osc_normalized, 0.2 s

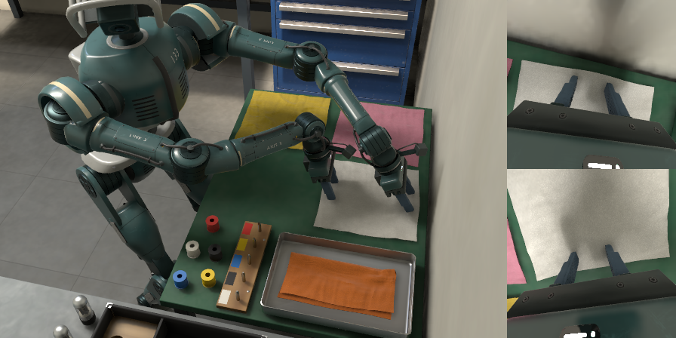R 527 180 16, 28 13 -95, 45 -89 1, 50. L 706 263 17, 45 22 -87, 44 -90 0, 51. Base. Camera 1049 -675 1076, -49 52 -70, 76 64 -6

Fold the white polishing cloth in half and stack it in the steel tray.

[0.000, 0.000, -0.018, 0.000, 0.000, 0.000, 0.08, 0.000, 0.000, -0.021, 0.000, 0.000, 0.000, 0.08, 0.000, 0.000, 0.000]
